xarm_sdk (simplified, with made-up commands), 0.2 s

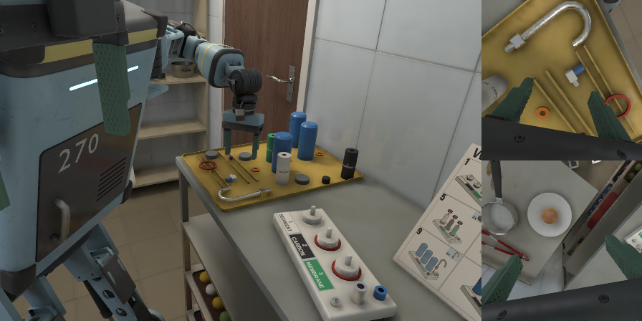R 320 -290 432, 0 0 -100, 0 100 0, 110. L 242 424 103, 0 -11 -99, -100 7 -1, 73. Base. Camera 500 -467 536, -25 86 -44, 95 30 4
right.set_servo_cartesian([319.5, -290.3, 432.2, 179.9, 0.0, 179.9])
right.set_gripper_position(850)
left.set_servo_cartesian([241.5, 423.9, 102.7, -179.3, -6.0, -93.8])
left.set_gripper_position(565)
base.move(0.0, 0.0, 0.0)

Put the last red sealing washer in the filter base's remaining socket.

right.set_servo_cartesian([319.8, -290.4, 431.2, 179.9, 0.0, 180.0])
left.set_servo_cartesian([191.4, 446.1, 99.3, -179.9, -6.8, -90.8])
base.move(-0.1, 0.0, 0.0)
